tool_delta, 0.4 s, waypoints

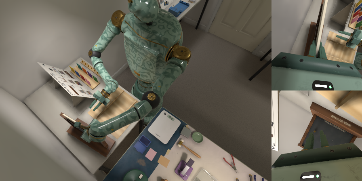R -307 1025 452, -66 38 -64, 70 64 -34, 22. L -279 881 257, -52 81 29, 49 0 87, 8. Base. Camera 1156, 0 87 50, 100 0 0

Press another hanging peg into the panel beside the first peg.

R545483448484530506500 L493500510500500500492 B500500500
